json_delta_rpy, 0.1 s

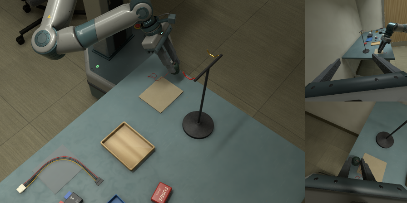R 532 -366 74, 47 8 -88, 18 -98 0, 35. L 641 46 320, 33 -90 -29, -94 -30 -16, 128. Camera 953 -1085 1054, -33 46 -83, 82 57 -2

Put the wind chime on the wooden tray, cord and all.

{"right": {"position": {"x": -3.9, "y": -2.3, "z": 20.9}, "rotation": {"roll": 0.0, "pitch": 0.0, "yaw": -1.9}, "grip": 0.20}}
